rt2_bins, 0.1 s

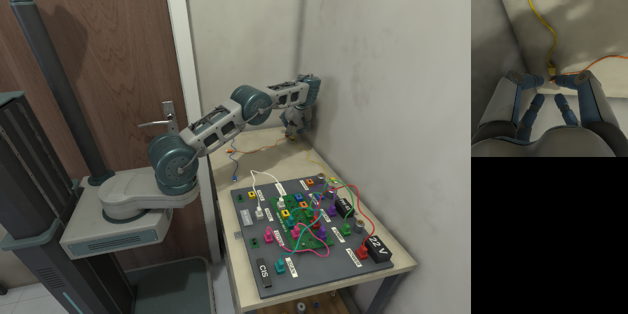R 717 298 58, 10 48 -87, -70 66 28, 36, tips 0 -27 157, 27 0 157, 0 27 157, -27 0 157. Base. Camera 295 -598 562, 14 82 -56, 98 -20 -5

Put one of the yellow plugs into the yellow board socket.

0 128 128 124 134 128 129 199 128 128 128 128 128 128 128 128 128 128 128 128 128 128 128
